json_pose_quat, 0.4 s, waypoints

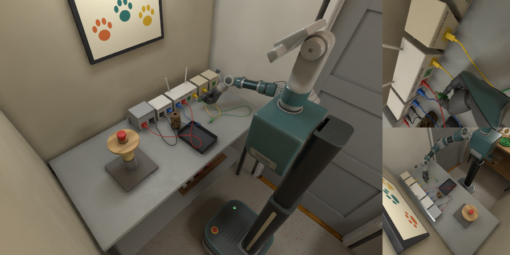R 619 -214 83, 30 92 -24, 32 -34 -89, 1, tips 19 35 124, 16 57 126, 6 45 63, -11 42 56, -22 42 51. Base. Camera -91 598 961, 48 -49 -73, -70 -71 2
{"arm": {"position": [0.619, -0.214, 0.083], "rotation": [0.574, -0.788, -0.042, -0.220], "gripper": 0.001, "thumb": [0.019, 0.035, 0.124], "index": [0.016, 0.057, 0.126], "middle": [0.006, 0.045, 0.063], "ring": [-0.011, 0.042, 0.056], "little": [-0.022, 0.042, 0.051]}, "base": [0.000, 0.000, 0.000]}

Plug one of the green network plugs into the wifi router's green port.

{"arm": {"position": [0.639, -0.217, 0.083], "rotation": [0.628, -0.741, 0.095, -0.216], "gripper": 0.000, "thumb": [0.018, 0.053, 0.118], "index": [0.020, 0.037, 0.118], "little": [-0.021, 0.041, 0.051]}}
